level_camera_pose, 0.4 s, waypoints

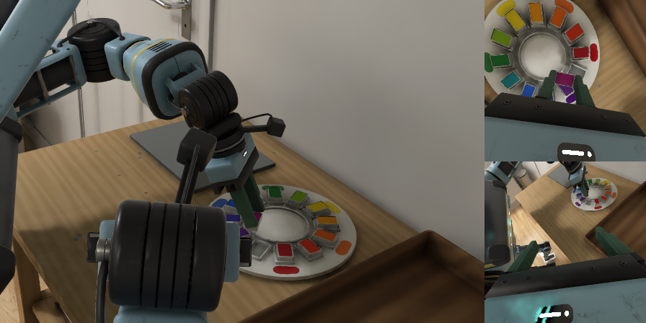R -47 386 490, -7 60 80, 100 2 7, 110. L 55 589 851, 40 91 -11, -27 0 -96, 35. Base. Camera 1474, 3 50 86, 100 -6 0
R488597373493560580600502507110 L514647463540591489473500404035 B500500500

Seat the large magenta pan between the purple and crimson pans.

L516651455538591482456500410030
